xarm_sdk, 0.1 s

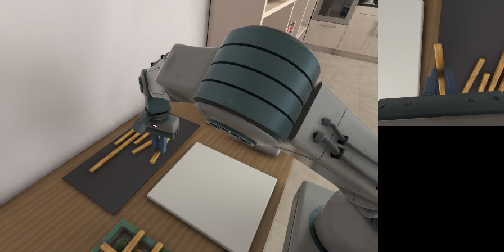R 579 0 65, 0 0 -100, 99 17 0, 12. Base. Camera 278 387 537, 37 -70 -62, -87 -49 4
arm.set_servo_cartesian([578.6, -0.4, 65.1, 179.9, 0.0, 99.8])
arm.set_gripper_position(95)
base.move(0.0, 0.0, 0.0)

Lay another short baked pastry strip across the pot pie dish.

arm.set_servo_cartesian([547.7, -36.5, 91.0, 180.1, 0.4, 107.8])
arm.set_gripper_position(75)
